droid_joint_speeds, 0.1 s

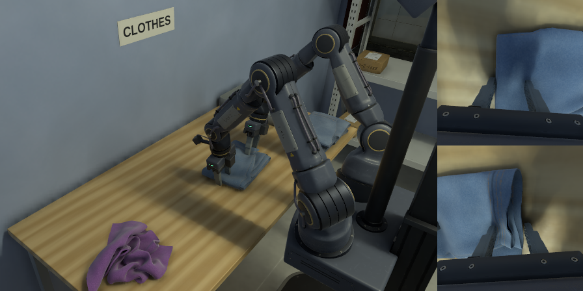R joints -20 42 -24 100 18 43 -16, 473 -126 21, -3 29 -96, 6 -96 -29, 47. L joints -32 45 -25 103 15 38 5, 461 72 19, 1 -19 -98, 6 -98 19, 48. Torso joints 460. Base. Camera -137 951 842, 48 -68 -55, -80 -60 3

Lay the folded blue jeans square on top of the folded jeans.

[0.03, -0.01, 0.04, 0.01, 0.05, 0.00, -0.03, 0.60, 0.00, 0.03, 0.01, 0.00, 0.01, -0.02, -0.01, 0.59, 0.000, 0.000, 0.000, 0.00]
